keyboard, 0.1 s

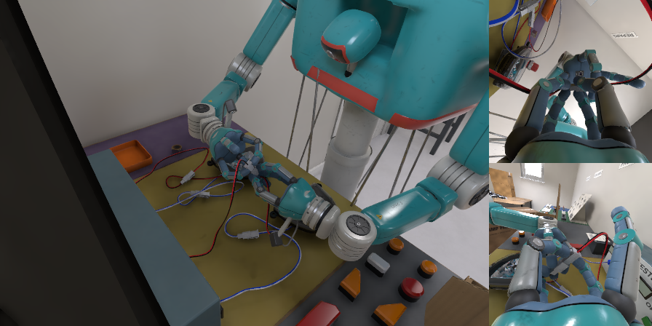R 28 362 432, 57 0 -82, -68 56 -47, 8, tips 0 -10 109, 76 0 121, 0 12 111, -82 0 119. L 43 396 449, -76 -9 64, -62 -16 -76, 11, tips 0 15 124, 9 0 121, 0 -9 121, -15 0 123. Base. Camera 1403, 2 63 78, 100 -3 0

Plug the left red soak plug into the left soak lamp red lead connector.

R> d1 f2 w1 x8 L> x11
